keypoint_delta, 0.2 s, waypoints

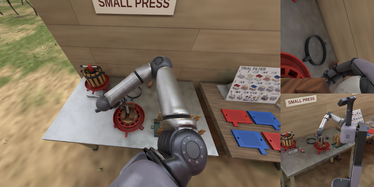R -107 533 319, 35 93 -2, 7 0 100, 26, tips 13 19 105, 20 57 106, 6 57 105, -8 36 47. Base. Head -40 52. Camera 712, 0 79 61, 100 0 0

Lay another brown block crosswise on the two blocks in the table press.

R500493501501499495501500504t500498500i500503500m500503500r500500500 B500500500
